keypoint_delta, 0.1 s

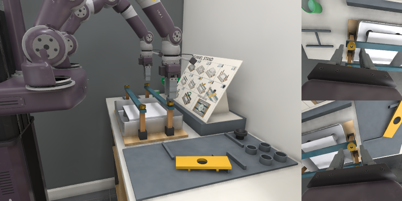R 79 208 765, 0 100 0, 21 0 -98, 49. L -24 207 1121, 0 100 0, 20 0 -98, 49. Base. Camera 406, 0 30 96, 100 1 0

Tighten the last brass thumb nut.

R500513500499501500499501500 L498513500503501502504501502 B500500500
